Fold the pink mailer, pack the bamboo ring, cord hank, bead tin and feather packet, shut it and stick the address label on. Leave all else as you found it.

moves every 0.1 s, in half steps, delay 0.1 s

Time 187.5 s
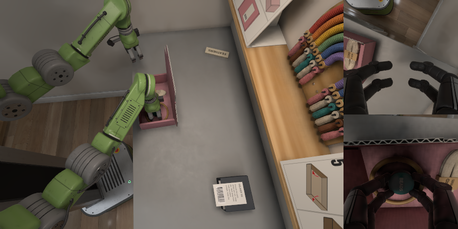C570 R475690327506600501486500599039t519473646i518529646m482525646r482477646e433628259 L450665390500600500454500589030t519523630i518477630m482477630r482523631e395616337

Rt500499500i500501500m500501500r500499500
Rt500498500i500502500m500502500r500498500
Rt500498500i500502500m500502500r500498500
Rt500495500i500506500m500507500r500492500
Rt500495500i500506500m500507500r500491500
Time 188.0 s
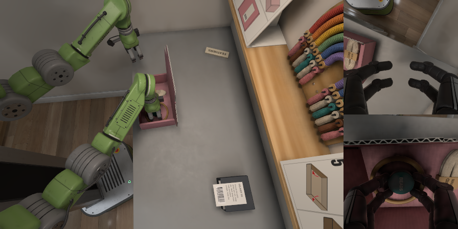C570 R475690327506600501486500599044t519471646i518531646m482527646r482475646e433628259 L450665390500600500454500589030t519523630i518477630m482477630r482523631e395616337

hold
hold
Ri500501500
hold
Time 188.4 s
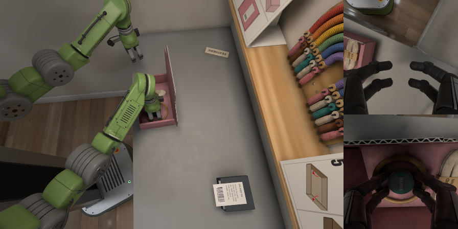C570 R475690327506600501486500599054t519466646i518536647m482534646r482466646e433628259 L450665390500600500454500589030t519523630i518477630m482477630r482523631e395616337

hold
Ri500500501
hold
R500498497
R500500497m500500501
R500500497
hold
Ri500499499
R500496497 L496498498
R500474497 L478498508
R499444498 L454498521
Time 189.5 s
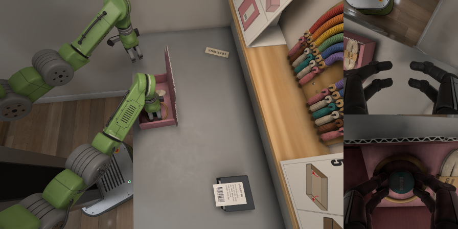C570 R476688326506600501486500599053t519466646i518535646m482534647r482466646e433628259 L449665391500600500454500589030t519523630i518477630m482477630r482523631e394616337

R497414497i500499501 L431498533
R498400491 L415498542
R503408466498494501500 L408498547
R508428435498486504500i500499500 L408496547
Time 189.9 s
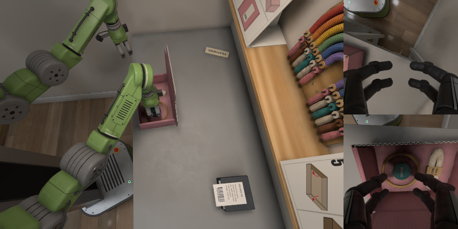C570 R476670324506600501484500599052t519466646i518535647m482534647r482466646e433621258 L433665400501600499454501589030t519523630i518477630m482477630r482523631e387618339

R513460410498480504500 L409496544501498502500
R514484393498478504500 L413496543
R513498386497478505500e482518433 L431500533
R514500388495478504500e482516439 L453498522
